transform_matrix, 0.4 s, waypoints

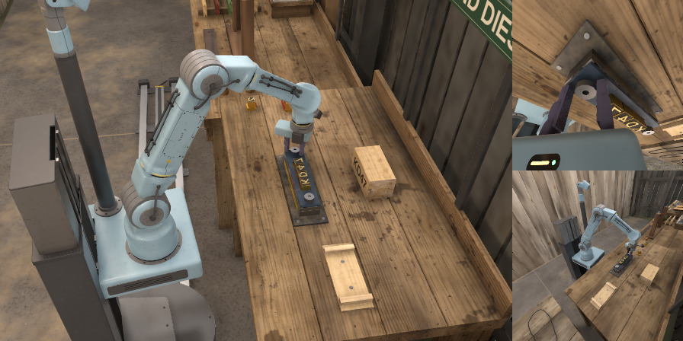R 540 80 68, 0 -1 -100, 78 -62 0, 36. Base. Camera 82 -1012 1084, 21 70 -68, 96 -28 0
matrix: 0.625 0.781 0.000 0.540 0.781 -0.625 -0.006 0.080 -0.005 0.004 -1.000 0.068; gripper: 0.036
base: 0.000 0.000 0.000

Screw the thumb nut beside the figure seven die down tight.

matrix: -0.120 0.993 0.004 0.546 0.993 0.120 -0.004 0.091 -0.004 0.004 -1.000 0.068
